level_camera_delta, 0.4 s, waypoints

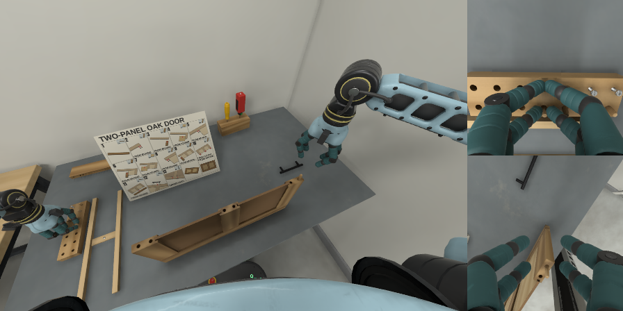R 240 367 297, 0 100 -1, 78 0 -63, 36, tips 19 -26 131, 19 26 131, -19 26 131, -19 -26 131. L -625 630 161, 0 100 0, -38 0 92, 0, tips 19 6 131, 19 -7 130, -19 -10 131, -19 9 131. Base. Camera 667, 0 78 63, 100 0 0

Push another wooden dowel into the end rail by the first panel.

R499500500500500500501t500500500i500500500m500500500r500499500 L500473500500500500500t500495497i500508496m500511495r500489495 B500500500
